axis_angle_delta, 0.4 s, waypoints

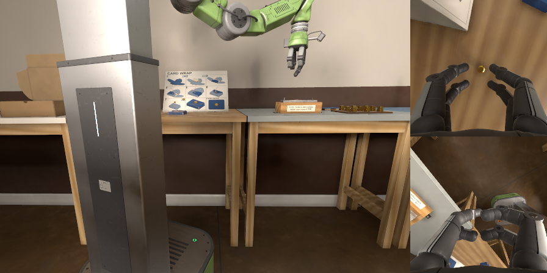R 365 -497 990, 0 0 -100, -99 14 0, 0, tips 1 0 147, 18 11 109, -18 11 109, -18 -11 108. L 412 326 845, 23 -18 -96, -83 -55 -10, 36, tips 18 27 147, 18 -26 147, -18 -26 146, -18 26 146. Base. Camera -546 -490 909, 89 39 -21, 40 -92 -1

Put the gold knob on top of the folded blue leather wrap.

right position: 0.0 0.0 0.0; rotation: 0.89 -0.46 -0.07 0.1; thumb: 0.0 0.0 0.0; index: 0.0 0.0 0.0; middle: 0.0 0.0 0.0; ring: 0.0 -0.1 0.0
left position: -0.3 0.4 -0.4; rotation: 0.70 0.68 -0.23 23.4; gripper: 3.6; thumb: 0.0 0.0 0.0; index: 0.0 0.0 0.0; middle: 0.0 0.0 0.0; ring: 0.0 0.0 0.0
base: 0.0 0.0 0.0
